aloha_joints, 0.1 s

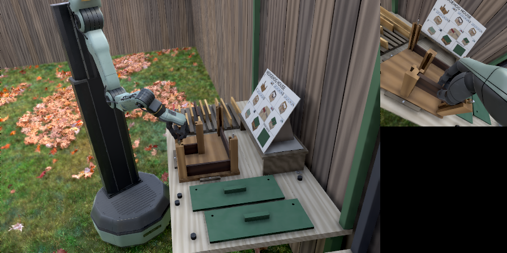R joints -1 11 101 31 -91 -48, 568 131 176, -4 3 -100, 54 84 0, 6, tips 20 43 149, 32 67 150, 9 68 149, -13 52 67. Torso joints 750. Base. Camera 1602 -486 897, -72 48 -49, 60 80 -9
[-0.026, 0.198, 1.759, 0.545, -1.588, -0.841, 0.05, 0.020, 0.043, 0.149, 0.032, 0.067, 0.150, 0.009, 0.068, 0.149, -0.013, 0.052, 0.067, 0.750, 0.000, 0.000, 0.000]

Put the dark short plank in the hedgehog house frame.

[-0.026, 0.173, 1.655, 0.548, -1.474, -0.911, 0.00, 0.025, 0.073, 0.137, 0.028, 0.051, 0.144, 0.007, 0.055, 0.143, -0.013, 0.052, 0.067, 0.750, 0.000, 0.000, 0.000]
